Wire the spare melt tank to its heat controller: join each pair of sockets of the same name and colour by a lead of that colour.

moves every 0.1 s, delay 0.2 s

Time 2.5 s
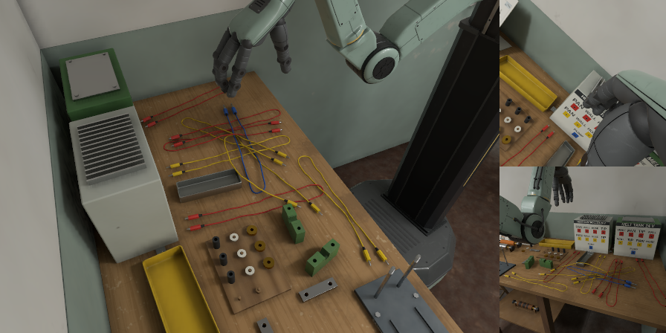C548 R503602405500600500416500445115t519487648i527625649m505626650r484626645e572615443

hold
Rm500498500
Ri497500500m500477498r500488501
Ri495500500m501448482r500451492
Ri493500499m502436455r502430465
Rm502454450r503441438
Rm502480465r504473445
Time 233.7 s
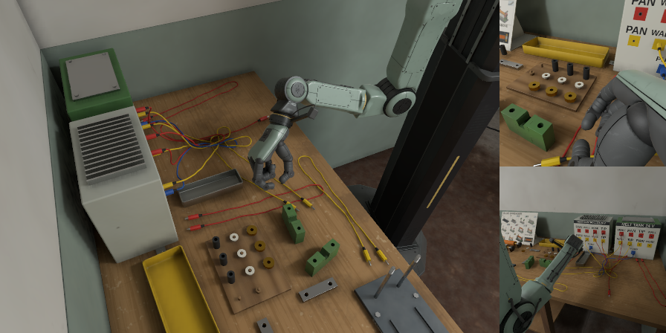C548 R518688403528583452414500449006t522538629i524575631m508552589r486549580e606664470

R501501500
hold
hold
hold
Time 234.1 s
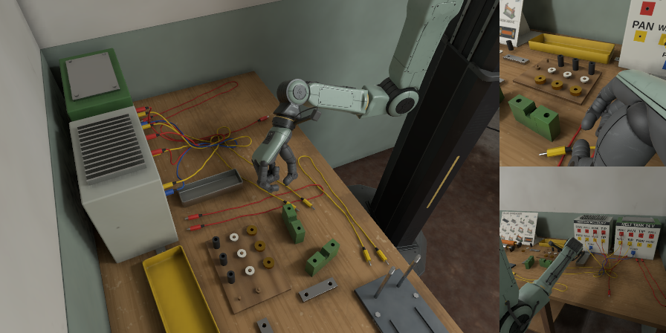C548 R520690404529583453415500447006t522538629i524575631m508552589r486549580e608664471

R504500494502498501500
R508501488504496503500
R510508485506494504500
R511516484506494504500
R507521490504497502500
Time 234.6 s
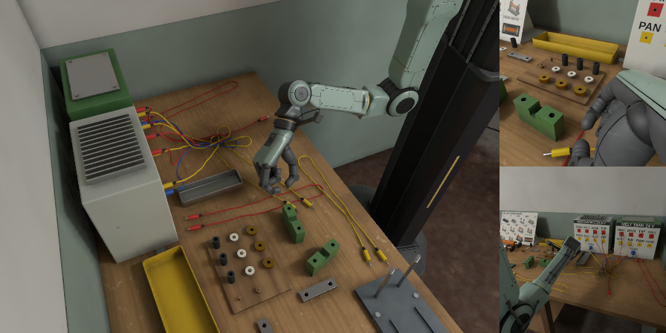C548 R521691401529585456417500445006t522538629i524575631m508552589r486549580e608664471

R502523497
R500518500
R500511501
R500508501
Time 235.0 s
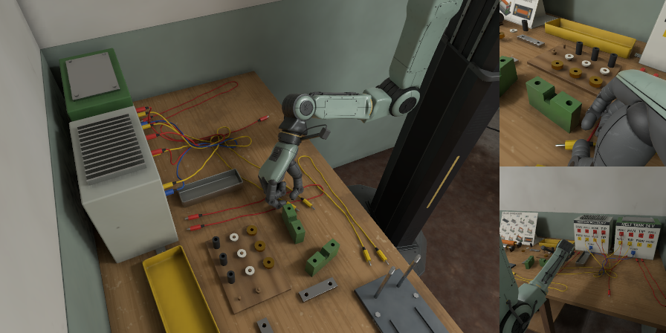C548 R524699397528589464420501440006t522538629i524575631m508552589r486549580e609664471

R500507500
hold
R500504499
hold
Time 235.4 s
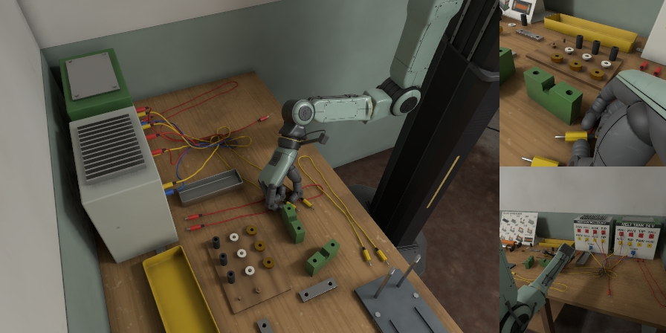C548 R524703398528589463420500440006t523538628i524575631m508552589r486549580e610663471

Rt498500502
Rt498498502i500498500
Rt499498501i501495500
Ri501494500
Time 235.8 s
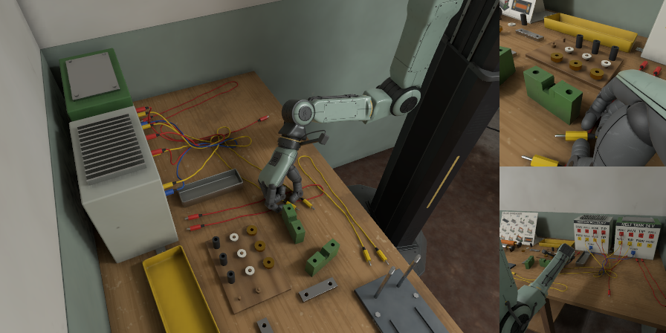C548 R524703398528589463420500440006t523538628i524575631m508552589r486549580e610663471

Ri501494500
Ri501494500
Ri501495500
Ri500499499
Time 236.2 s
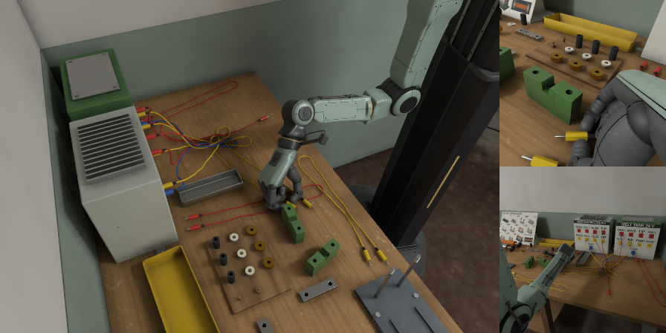C548 R524703397528589463420500440004t523537627i525569631m508552589r486549579e610664471

Rt499503500i500496497m500501499r500500499
Rt500507499i501494496m500500496r500500496
Rt500509498i502492496
Rm500500496r500500496
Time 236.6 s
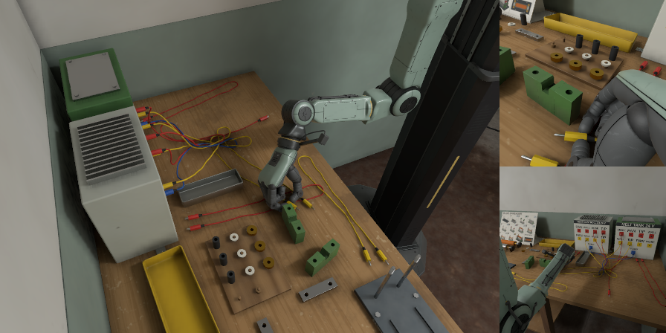C548 R524703397528589463420500440003t524537627i525566630m508552589r486549579e609664471

Rt500509498i501492496m500500496r500500497
Rm500500496r500500497
Rm500500496r500501497
Rm500500496r500501497
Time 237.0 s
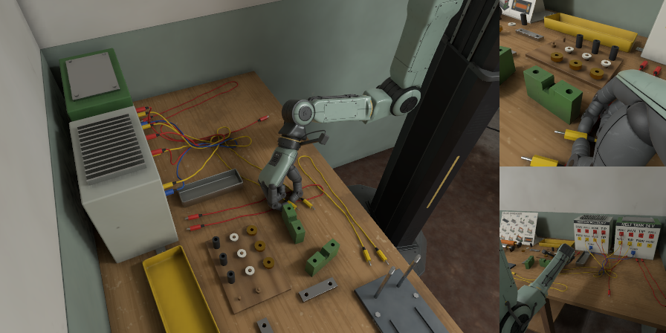C548 R524703398528589463420500440000t524539627i526564630m508552584r486549574e610664471

R500502499t500511496i502490495m500500496r500501497
R499497499500501500500t500517493i503485491m500501497r500501497
R497489499500504500500t501519492i504483490
R495481501499509500500t501520491i503482489m500501499r500501498
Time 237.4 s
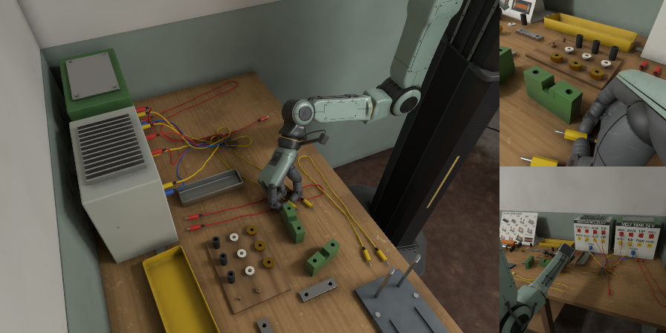C548 R525703398528589463420500440000t524539628i525564630m508552578r486550571e610664471

R493475503500514501500m500501499r500501499
R492473504500516501500r500501499
R492474503500517500500
R490475503500517499500
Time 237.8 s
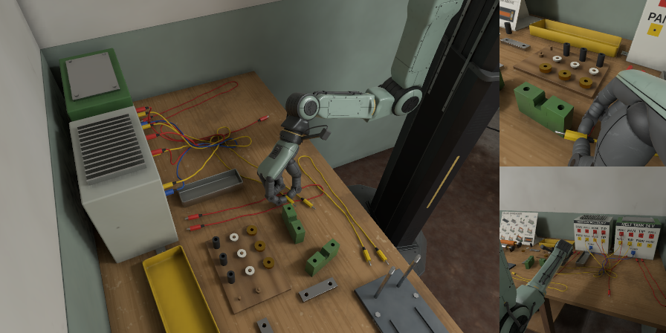C548 R522696398522589460413500451000t522540629i526563631m508554576r486551568e611664472

R488476503500517500500
R485479504500517501500
R482483506501517500500
R479488507501518500500
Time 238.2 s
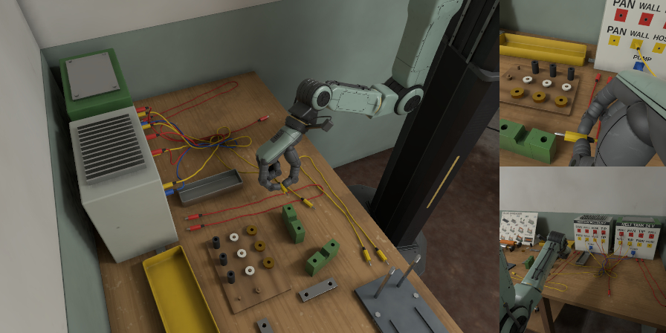C548 R517684399511589455403500476000t522540629i526563630m508554576r486552567e612663473

R476491507500518500500
R475492507500517500500
R474492508501517500500
R474492507501517500500
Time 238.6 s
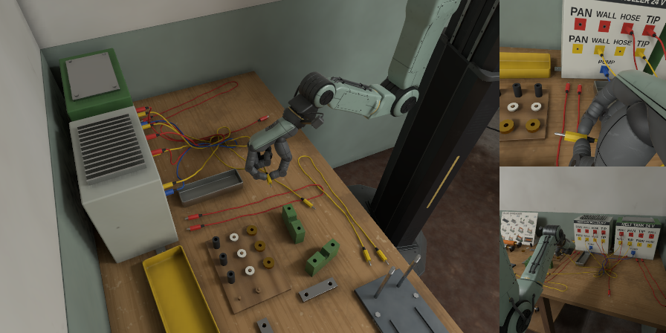C548 R507678402499589454400500503000t522540629i526563630m508554576r486552567e607664470

R475492507501517500500
R475492507501518500500
R474491507501518500500
R474491507501517500500
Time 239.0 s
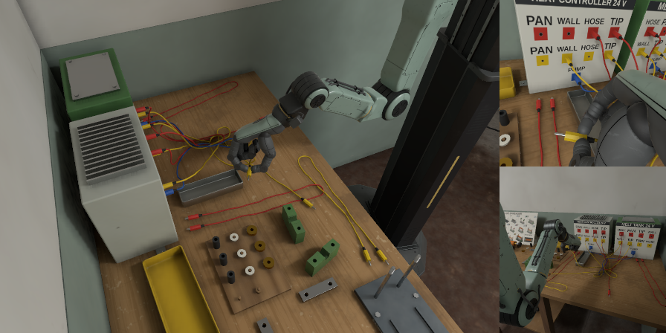C548 R495675406487589457404501529000t521540629i526563630m508554576r486552567e599663465

R475492507501517500500
R475492507500517500500
R474492507500517501500t504520489i503483489
R474492508501518500500
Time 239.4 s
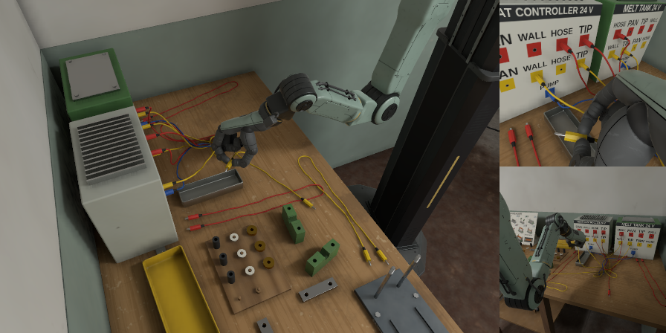C548 R483671409476590462416501554000t521540629i526563630m508554576r486552567e589661459

R474492507501518500500
R473495506501517500500
R471500504501517500500
R467507502500517500500
